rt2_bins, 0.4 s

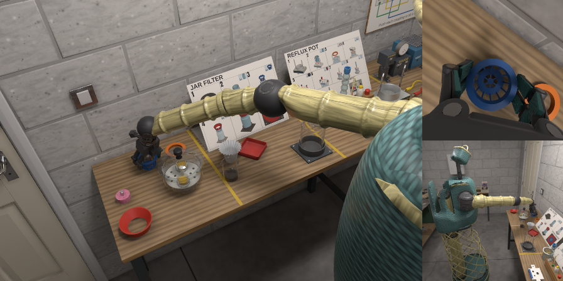R 1049 82 39, 39 2 -92, 4 -100 0, 84. Base. Camera -19 521 1043, 61 -45 -65, -66 -75 -10

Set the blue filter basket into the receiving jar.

0 121 119 188 128 127 124 87 128 128 128
